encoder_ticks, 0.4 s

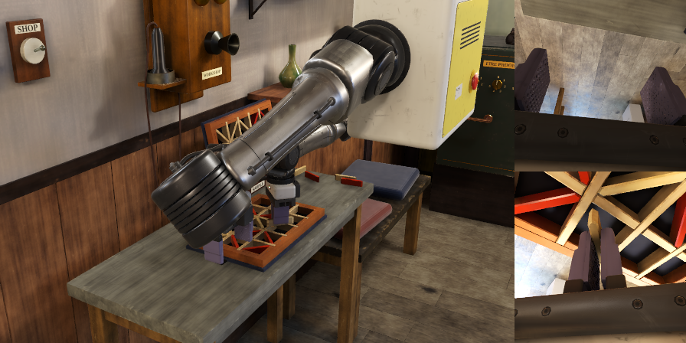R joints 43 21 -88 111 44 -91 43, 322 -15 56, 0 0 -100, 71 -71 0, 7. L joints 20 72 -58 140 51 -82 66, 260 300 139, -1 -1 -100, 1 -100 1, 94. Torso joints 347. Camera -315 1119 668, 49 -80 -35, -85 -53 -1
2543,2289,1051,3307,2551,1009,2537,7,2277,2863,1392,3642,2631,1118,2793,94,347

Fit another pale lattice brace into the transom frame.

2540,2286,1049,3300,2549,1014,2533,0,2277,2863,1392,3642,2631,1119,2793,94,347
